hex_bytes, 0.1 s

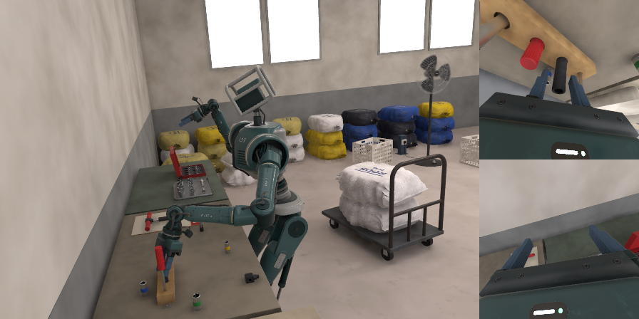R -363 284 2047, -92 40 -4, -6 -5 100, 110. L -331 666 1094, -32 92 -24, 60 0 -80, 40. Base. Camera 747, -2 25 97, 100 9 0

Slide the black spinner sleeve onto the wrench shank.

800800800800800800000800800800800800800FF3800800800
